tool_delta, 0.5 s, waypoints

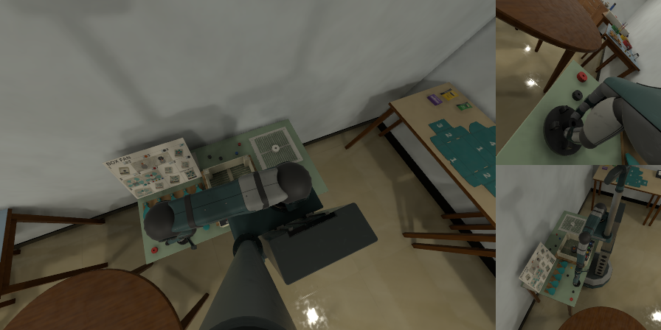R -373 1007 -44, 0 100 0, -96 0 -29, 7, tips 14 28 124, 16 57 126, 6 44 69. Base. Camera 1791, 0 93 36, 100 0 0

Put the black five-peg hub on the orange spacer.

R500500486500500500493t503508498i501492498m500500495 B500500500
